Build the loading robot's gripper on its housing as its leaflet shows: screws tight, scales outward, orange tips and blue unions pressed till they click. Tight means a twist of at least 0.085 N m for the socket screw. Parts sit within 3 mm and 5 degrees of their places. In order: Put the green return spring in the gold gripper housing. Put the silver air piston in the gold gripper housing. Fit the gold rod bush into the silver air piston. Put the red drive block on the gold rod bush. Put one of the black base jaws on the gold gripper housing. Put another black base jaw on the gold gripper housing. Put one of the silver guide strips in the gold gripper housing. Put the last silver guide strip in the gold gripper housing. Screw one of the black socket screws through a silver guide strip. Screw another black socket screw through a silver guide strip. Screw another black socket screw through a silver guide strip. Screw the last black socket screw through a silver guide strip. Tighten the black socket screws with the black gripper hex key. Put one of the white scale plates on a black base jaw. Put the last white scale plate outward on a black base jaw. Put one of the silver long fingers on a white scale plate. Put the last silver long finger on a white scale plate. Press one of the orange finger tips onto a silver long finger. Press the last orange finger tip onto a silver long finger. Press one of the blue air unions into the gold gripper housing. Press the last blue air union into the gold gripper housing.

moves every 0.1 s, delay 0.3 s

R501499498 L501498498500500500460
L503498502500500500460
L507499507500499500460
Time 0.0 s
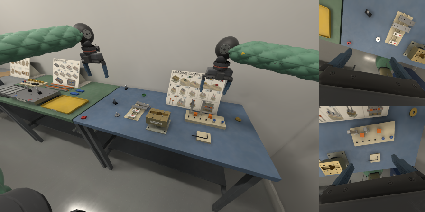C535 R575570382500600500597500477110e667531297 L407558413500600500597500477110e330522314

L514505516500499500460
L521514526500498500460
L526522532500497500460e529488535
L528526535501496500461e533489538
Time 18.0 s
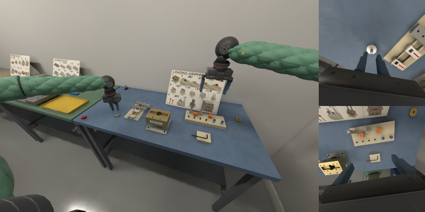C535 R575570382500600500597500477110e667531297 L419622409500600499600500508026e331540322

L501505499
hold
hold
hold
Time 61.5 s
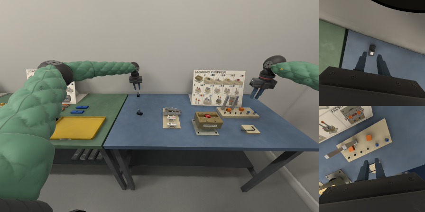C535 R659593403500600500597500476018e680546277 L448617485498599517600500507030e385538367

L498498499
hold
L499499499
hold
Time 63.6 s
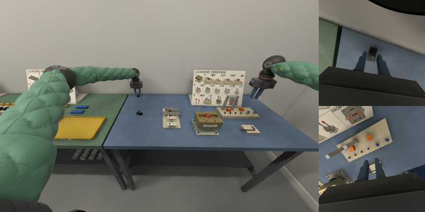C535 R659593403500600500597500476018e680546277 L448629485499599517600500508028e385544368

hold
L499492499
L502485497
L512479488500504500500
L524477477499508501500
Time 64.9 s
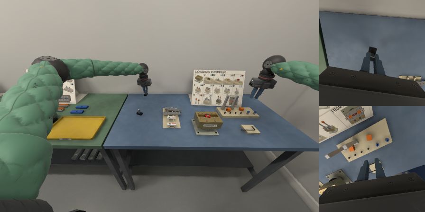C535 R659593403500600500597500476018e680546278 L473614463502599515598501479011e383534365

L539487464499518500500e518498508
L538488464499518500500e519498508
L537488465499518500500e520497508
L538488465499518499500e521500509
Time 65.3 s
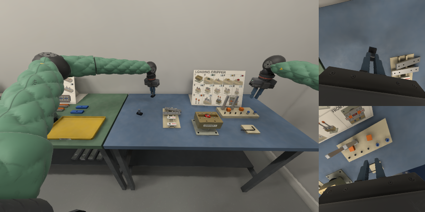C535 R659593403500600500597500476018e680546278 L490608447505599511589501455011e386530366

L537488466499517499500e522501509
L536489466499518499500e523501509
L537489465500518499500e524500509
L537490465500517499500e525500509
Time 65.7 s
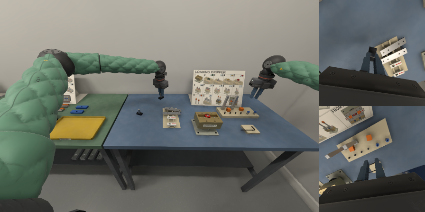C535 R659593403500600500597500476018e680546278 L507604432508599508573500432011e391527368

L539490463500518499500e528502510
L538490465500517499500e530502510
L538490464500517499500e530501509
L539490463500517498500e532502509
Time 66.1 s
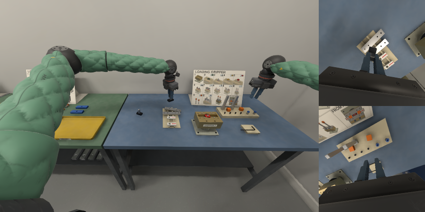C535 R659593403500600500597500476018e680545278 L522600418510599506555499416011e399525370

L539491463500516498500e534503509
L539492463500515498500e536501508
L540493463501515498500
L538495464501513499500
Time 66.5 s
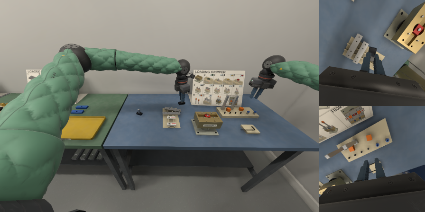C535 R658593403500600500597500476018e679546278 L542596401513599503528499404011e409524373

L536499465500511499500e538507507
L532502469500510498500e535506505
L520506481501507499500
L509508490
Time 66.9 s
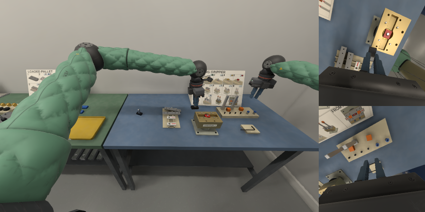C535 R658593403500600500597500476018e679545278 L557594387515599501509499400011e423523376

L501504496500501499500
hold
hold
hold
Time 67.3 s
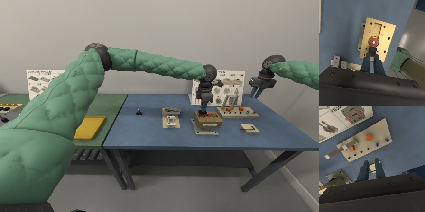C535 R658593404500600500597500476018e679545278 L567598378516599500499500400011e432523377

hold
hold
hold
hold
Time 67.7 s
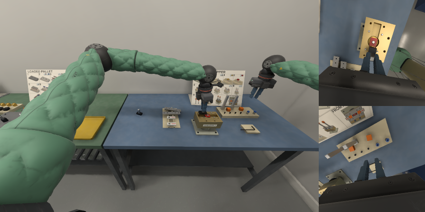C535 R658593403500600500597500476018e679545278 L567598377517599500498500400011e432524377

hold
hold
hold
L498498500
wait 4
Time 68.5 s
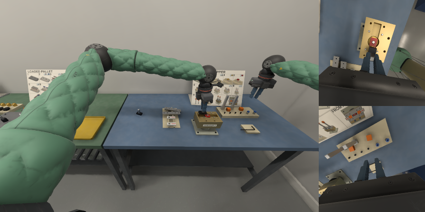C535 R658593403500600500597500476018e679545278 L567598378517599500498500400011e432524377

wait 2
L499504499497500498500
L499509500494500496500
L498509500495500497500
L498506500
hold
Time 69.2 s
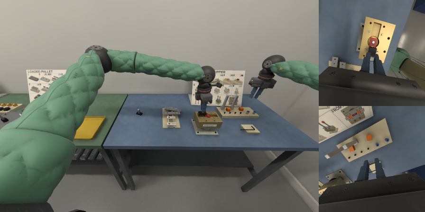C535 R658593404500600500597500476018e679545278 L567599378518598498498498400011e431525377

L498500500
L497500500501500500500
L497501501502500501500
L497501500503500503500
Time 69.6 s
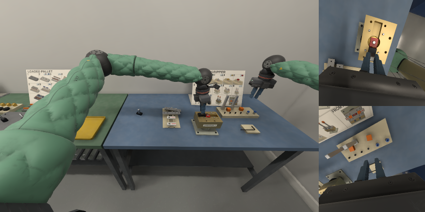C535 R658593403500600500597500476018e679545278 L567602378520598493498494400011e430530378

L498500499504500504500
L497500499504500503500
hold
L497499500
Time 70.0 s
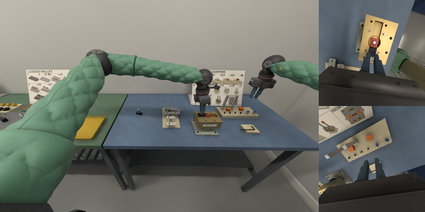C535 R658593404500600500597500476018e679545278 L567603378519598496498497400011e430529378

hold
hold
L497501499
L498504499501500501500
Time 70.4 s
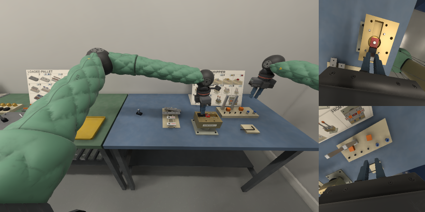C535 R658593404500600500597500476018e679545278 L567603378517598499498499400011e431528378

L498505499
L499503499
hold
hold
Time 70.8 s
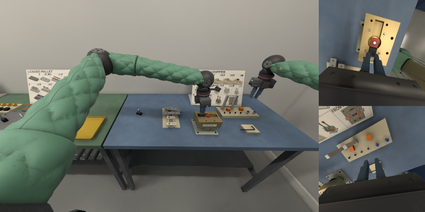C535 R658593404500600500597500476018e679545278 L567604378517598499498499400011e432528378

hold
L498499499500500500513
hold
hold
hold
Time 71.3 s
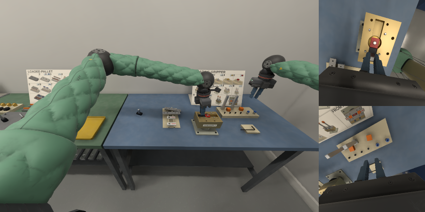C535 R658593404500600500597500476018e679545278 L567605378517599499498500400011e433529378

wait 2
L499492499500500500506e506498500
L498483499
L492471501501501500500
L483466504501502501500
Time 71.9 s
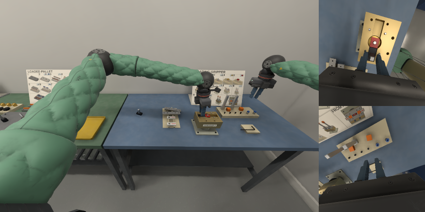C535 R658593404500600500597500476018e679545278 L567605378517599499498499400024e432529378

L467473510500502501500e476493496
L453486514500503502500e464499495
L446495517501504502500e461506495
L446501516501504502500e461509494
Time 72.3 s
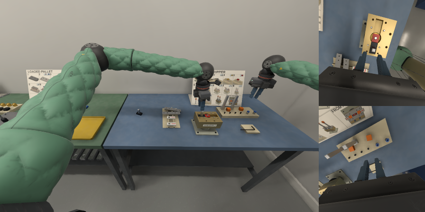C535 R658593403500600500597500476018e679545278 L562594379516599500496500400030e428523376

L447504516500505503500e463510493
L447506516500505503500e463511492
L449507516501505503500e465510491
L447509516501505503500e466512490
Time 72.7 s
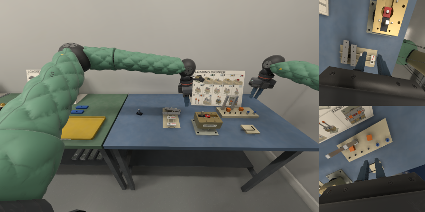C535 R658593404500600500597500476018e679545278 L539593387513599500490501400030e409523373

L447511516500505503500e468515490
L447511516500505503500e469513489
L449511516501505503500e471511488
L449512516501505503500e473513488
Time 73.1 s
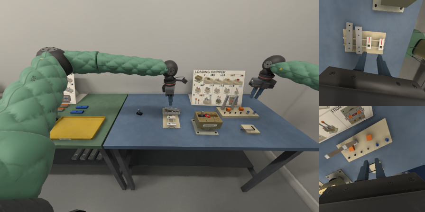C535 R659593403500600500597500476018e680546278 L516597395509600500482501402030e391526368

L448514516500505503500e473513487
L449514516500505503500e475511487
L450515516501505502500e477512487
L450516515501504502500
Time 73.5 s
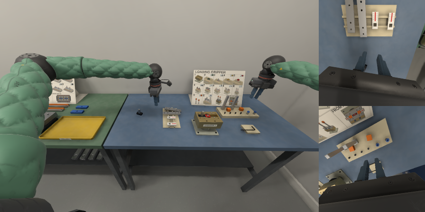C535 R659593404500600500597500476018e680546278 L494603402505600500475501403030e375530361

L454517513500503502500
L458518512500503502500
L472515508500502502500
L485511505500501501500e500505501
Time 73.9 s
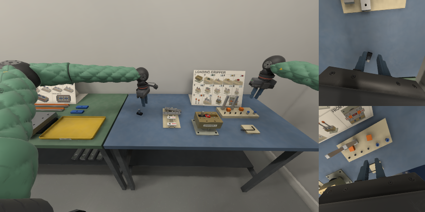C535 R659593404500600500597500476018e680546278 L473610410502600500468501405030e361535353

L494505502e503501503
L498500499
hold
hold
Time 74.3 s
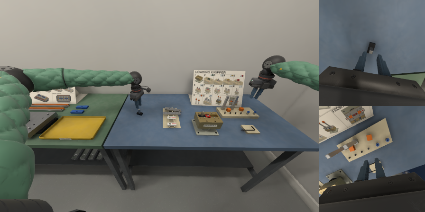C535 R659593404500600500597500476018e680546278 L462617413500600499465499406030e355539348

hold
hold
L501499499
hold
hold
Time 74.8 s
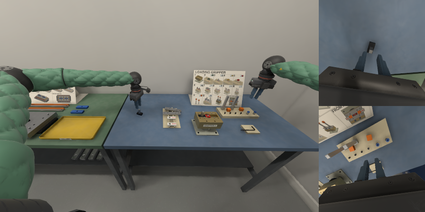C535 R659593404500600500597500476018e680546278 L462617413500600500465500406030e355539348

hold
L500506500501504500500
L500514502501507500500
L499516501500505500500
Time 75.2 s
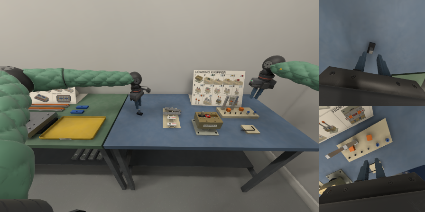C535 R659593404500600500597500476018e680546278 L462617413500600500465500406030e355539348

L499515500
L500515499
L500514499
L499509499
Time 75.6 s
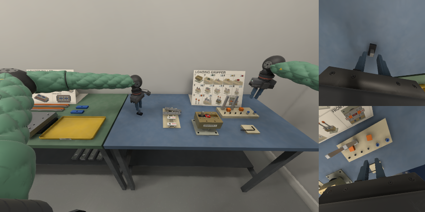C535 R659593404500600500597500476018e680546278 L462622414500600500459500409030e356542349

L499504499e506500505
hold
hold
hold
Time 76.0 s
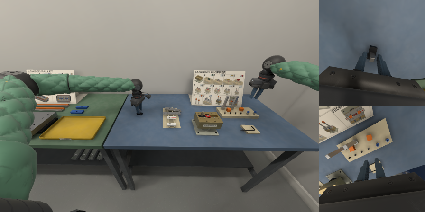C535 R659593404500600500597500476018e680546278 L462629414500600500459500409030e356544350

hold
L500499499500500500470
hold
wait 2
L499498499
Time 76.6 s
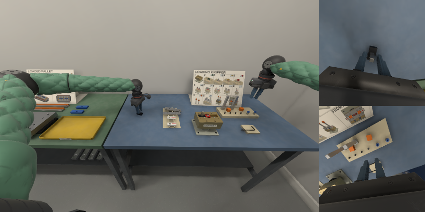C535 R659593404500600500597500476018e680546278 L462629414500600500459500409030e356543350

hold
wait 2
L500491499
L502484499
L514478495500499500500
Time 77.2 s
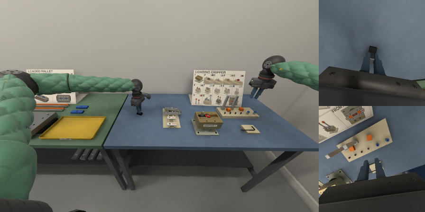C535 R659593404500600500597500476018e680546278 L462629414500600500459500409011e356543350

L528474490500498500500
L539473488500497500500e529487520
L544474487500496500500
L547476486500496500500
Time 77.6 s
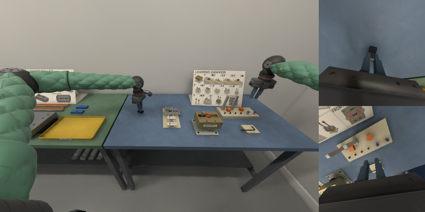C535 R659593404500600500597500476018e680546278 L467622413500600500460500408011e358542350

L547478485500496500500e537490522
L546479485500496500500e538489521
L547479485500495499500e542490521
L547481485500495499500e543492520
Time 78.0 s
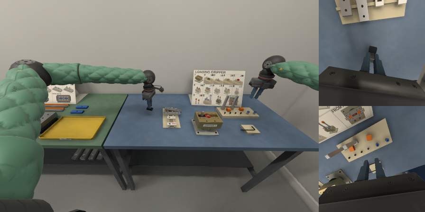C535 R659593404500600500597500476018e680546278 L484613408500600500465500406011e369536358

L547482485500495500500e545492519
L547482486500495500500e545491517
L548482486500495499500e545490515
L548482485500495499500
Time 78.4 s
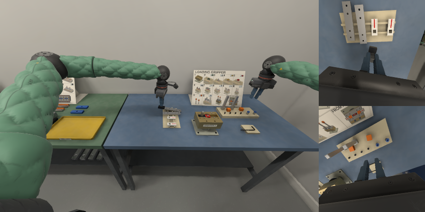C535 R659593403500600500597500476018e680546278 L508604400499600500472500404011e385530366

L547484485500495500500
L548485484500495500500e552496512
L548486485500495500500e551493509
L548487485500495499500e550494507
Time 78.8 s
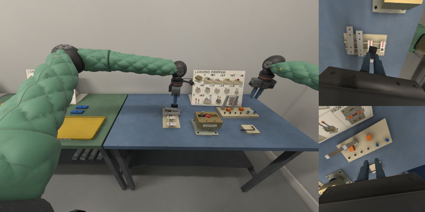C535 R659593403500600500597500476018e679546278 L529597394500600500480500402011e403524371

L549487484501495499500e553497506
L548489485501495500500e552499504
L550491484500495500500e555501503
L549495485500496499500e554503501
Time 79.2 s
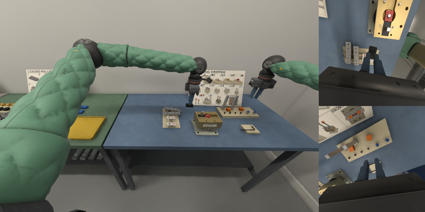C535 R658593403500600500597500476018e679545278 L549592388500600499487499401011e424519375

L548501485500496499500e554506500
L543510486e550513500
L534517489501498500500e542517500
L518519494501498499500e526517501
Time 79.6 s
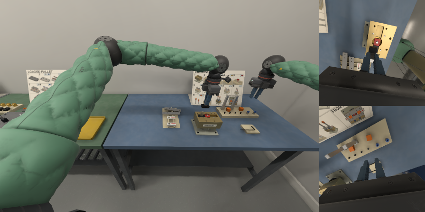C535 R658593403500600500597500476018e679545278 L573589381499600500495500400011e445517375

L505515497500499499500e513515502
L498506499
hold
hold
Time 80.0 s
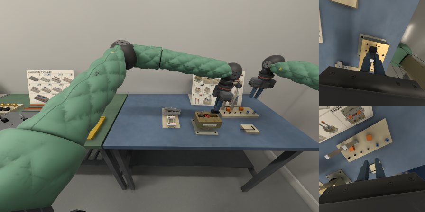C535 R658593404500600500597500476018e678545278 L586597377500600500498500400011e460520375

hold
hold
hold
hold
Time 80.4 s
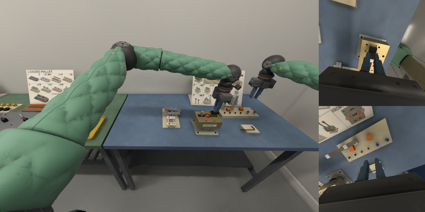C535 R658593403500600500597500476018e679545278 L586598377500600500498500400011e460522375

hold
hold
L498498499
hold
